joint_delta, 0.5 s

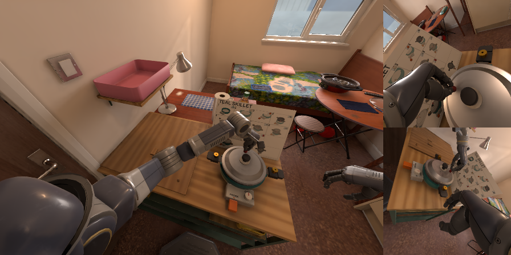R joints 80 64 -60 78 92 -96 -64, 432 -426 192, 0 0 -100, 53 85 1, 39, tips 15 20 124, 24 74 126, 6 74 125, -10 40 66, -21 38 60. L joints -9 58 -44 60 36 -68 3, 579 -132 143, 0 0 -100, -70 72 0, 0, tips 16 -38 124, 24 -51 126, 6 -51 125, -10 -40 66, -22 -39 60. Torso joints 608. Base. Camera 112 22 673, 69 21 -69, 30 -96 0

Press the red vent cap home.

R495502500492500501498499t500500500i500500500m500500500r500500500l500500499 L496485499477497528488500t500486495i498508497m500505497r500500497l501499498
